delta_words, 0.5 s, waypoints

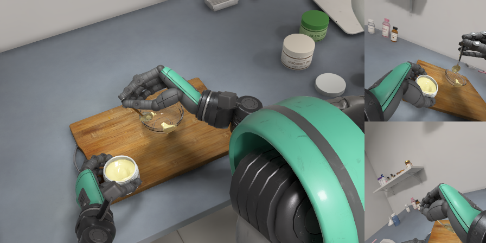R -123 610 604, -95 23 -21, -29 -46 84, 0, tips 16 39 123, 22 51 125, 3 50 125, -13 47 121, -28 49 109. L -152 757 545, 48 50 72, 79 12 -60, 65, tips 15 -5 124, 21 -85 125, 4 -86 126, -12 -83 122, -27 -82 109. Camera 1570, -3 75 67, 100 3 0

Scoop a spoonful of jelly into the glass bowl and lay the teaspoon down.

R left 39 down 2 near 80 tipnear 7 ccw 5 tipleft 1 open 1t501518493i498489495m501495497r500499500l500500500 L right 0 tipaway 0 close 15t500491500i500504500m500501500r500502500l500500500
